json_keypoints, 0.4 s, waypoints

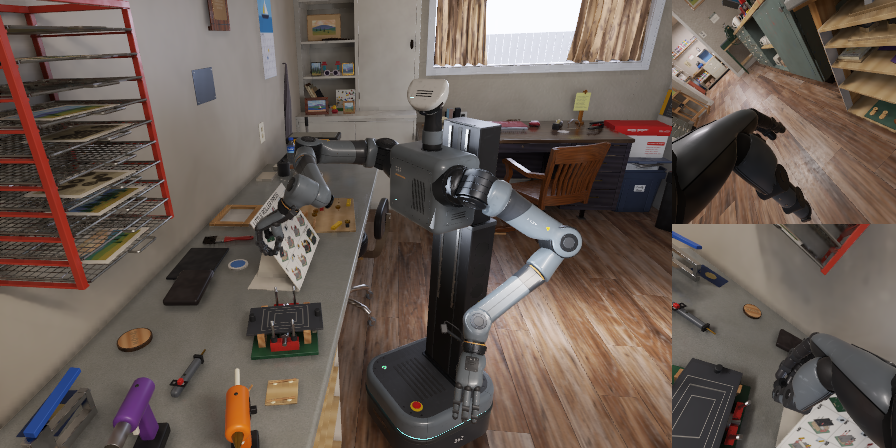R 612 -21 991, 0 0 -100, 78 -62 0, 8, tips 17 33 123, 25 59 124, 6 56 124, -14 43 56. L 240 435 634, 0 0 -100, -71 -70 0, 96, tips 17 13 122, 29 -106 123, 6 -107 125, -18 -107 121. Base. Camera 902 1078 1568, -38 -83 -41, -90 43 -4
{"right": {"points": [612.1, -21.2, 1111.2, 601.6, -12.7, 991.1, 623.3, -29.9, 991.2], "thumb": [17.1, 33.4, 123.1], "index": [24.6, 59.0, 123.6], "middle": [5.6, 56.3, 124.2], "ring": [-13.6, 43.3, 56.2]}, "left": {"points": [239.9, 435.7, 754.0, 198.4, 394.4, 634.2, 281.0, 475.9, 633.7], "thumb": [16.9, 12.7, 121.9], "index": [29.1, -106.0, 123.5], "middle": [5.6, -106.9, 124.6], "ring": [-18.0, -107.0, 121.0]}, "base": [0.0, 0.0, 0.000]}

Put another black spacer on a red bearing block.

{"right": {"points": [611.9, -20.4, 1007.6, 604.7, -14.2, 887.6, 620.4, -26.7, 887.7], "thumb": [18.0, 46.1, 119.2], "index": [24.6, 53.2, 121.7], "middle": [5.6, 49.3, 121.2], "ring": [-13.4, 42.7, 56.5]}, "left": {"points": [239.7, 435.6, 754.0, 198.2, 394.3, 634.2, 280.8, 475.9, 633.7]}}
